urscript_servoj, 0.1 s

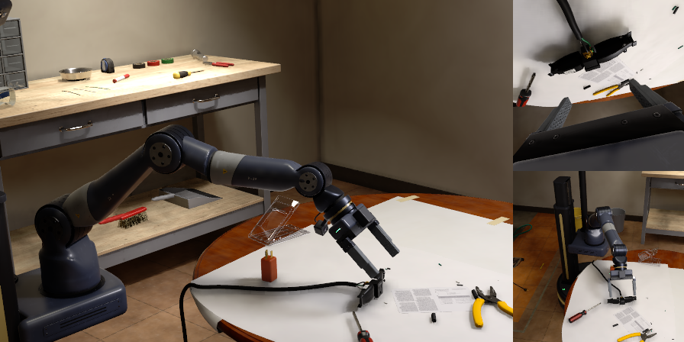R joints 63 62 31 -9 43 13, 399 -720 835, 22 -66 -72, 95 31 0, 110. Torso joints 290. Camera -827 -1722 1503, 64 72 -28, 74 -67 -4
servoj([1.1018, 1.0777, 0.5488, -0.1517, 0.7510, 0.2238])
rq_move(0)
set_torso([0.290])

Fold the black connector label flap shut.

servoj([1.1019, 1.0927, 0.5322, -0.1514, 0.7528, 0.2204])
